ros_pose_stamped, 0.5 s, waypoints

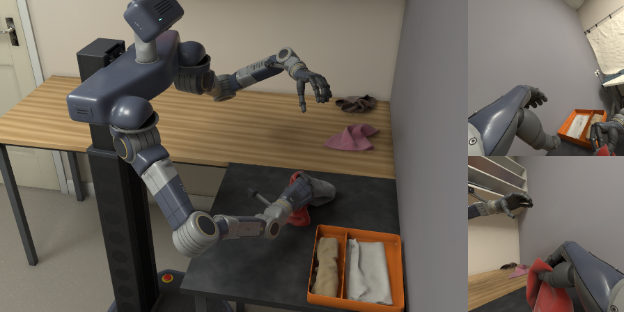R 474 116 126, -4 94 -35, 68 28 68, 0, tips 15 40 126, 22 51 126, 5 50 126, -12 47 122, -28 49 110. L 477 248 347, 31 -65 -70, -60 44 -67, 76, tips 15 -1 124, 21 -92 126, 4 -91 125, -12 -92 122, -28 -93 108. Base. Camera 689 -1295 1129, -25 81 -54, 96 29 -1
right_pose: {position: {x: 0.4738, y: 0.1164, z: 0.1258}, orientation: {x: -0.286, y: -0.769, z: -0.526, w: 0.224}}
right_gripper: {position: 0.0000}
right_thumb: {thumb_x: 0.0151, thumb_y: 0.0400, thumb_z: 0.1255}
right_index: {index_x: 0.0218, index_y: 0.0513, index_z: 0.1259}
right_middle: {middle_x: 0.0052, middle_y: 0.0496, middle_z: 0.1260}
right_ring: {ring_x: -0.0122, ring_y: 0.0471, ring_z: 0.1216}
right_little: {little_x: -0.0276, little_y: 0.0491, little_z: 0.1096}
left_pose: {position: {x: 0.4772, y: 0.2480, z: 0.3471}, orientation: {x: -0.361, y: 0.847, z: -0.389, w: 0.015}}
left_gripper: {position: 0.0757}
left_thumb: {thumb_x: 0.0147, thumb_y: -0.0011, thumb_z: 0.1241}
left_index: {index_x: 0.0208, index_y: -0.0922, index_z: 0.1256}
left_middle: {middle_x: 0.0040, middle_y: -0.0915, middle_z: 0.1251}
left_ring: {ring_x: -0.0122, ring_y: -0.0920, ring_z: 0.1215}
left_little: {little_x: -0.0277, little_y: -0.0933, little_z: 0.1077}
base: {forward: 0.0000, left: 0.0000, turn_left: 0.000}

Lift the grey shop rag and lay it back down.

right_pose: {position: {x: 0.4726, y: 0.0845, z: 0.2106}, orientation: {x: -0.412, y: -0.818, z: -0.335, w: 0.223}}
right_thumb: {thumb_x: 0.0180, thumb_y: 0.0671, thumb_z: 0.1140}
right_index: {index_x: 0.0195, index_y: 0.0349, index_z: 0.1199}
right_middle: {middle_x: 0.0049, middle_y: 0.0421, middle_z: 0.1223}
right_little: {little_x: -0.0277, little_y: 0.0495, little_z: 0.1096}
left_pose: {position: {x: 0.4726, y: 0.2727, z: 0.2366}, orientation: {x: -0.495, y: 0.767, z: -0.344, w: -0.221}}
left_gripper: {position: 0.0747}
left_thumb: {thumb_x: 0.0147, thumb_y: -0.0022, thumb_z: 0.1241}
left_index: {index_x: 0.0215, index_y: -0.0925, index_z: 0.1254}
left_middle: {middle_x: 0.0040, middle_y: -0.0917, middle_z: 0.1251}
left_ring: {ring_x: -0.0121, ring_y: -0.0922, ring_z: 0.1221}
left_little: {little_x: -0.0276, little_y: -0.0933, little_z: 0.1079}
base: {forward: 0.0001, left: 0.0000, turn_left: 0.000}
